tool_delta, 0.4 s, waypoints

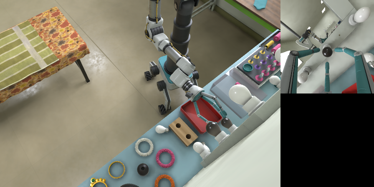R 346 989 389, 62 0 -78, -16 98 -12, 61, tips 0 -37 200, 32 18 200, -32 19 200. Base. Camera 1194, -3 88 47, 100 4 0

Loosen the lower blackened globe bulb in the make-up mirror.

R501501528500500500480t500511499i488493498m512493498 B500500500
